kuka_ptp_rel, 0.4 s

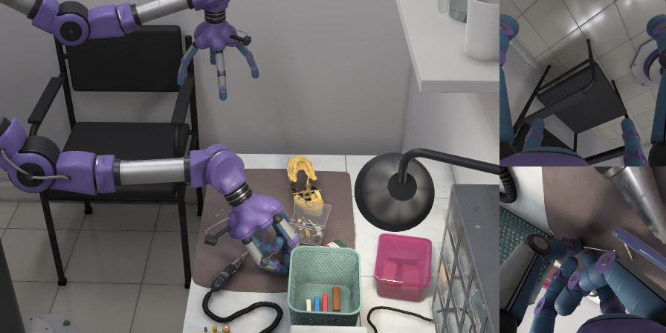R joints 34 9 56 5 -71 -33, 793 -457 20, 47 -37 -80, 60 80 -2, 6, tips 0 -16 178, -26 0 113, 0 10 179, -22 -1 179. L joints 49 0 55 48 -131 138, 736 258 130, 0 0 -100, 0 -100 0, 195, tips 0 110 179, 110 0 179, 0 -110 179, -110 0 179. Camera 533 -1718 1186, 12 81 -57, 99 -16 -2

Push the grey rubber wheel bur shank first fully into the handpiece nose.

R: PTP_REL {A1 -0.20, A2 0.37, A3 0.33, A4 2.29, A5 -0.50, A6 -1.98}
R: GRIP(4.6)
R: SET_thumb({thumb_x 0.0, thumb_y 1.1, thumb_z -0.2})
L: PTP_REL {A1 -0.02, A2 -0.01, A3 0.05, A4 0.02, A5 -0.04, A6 0.03}
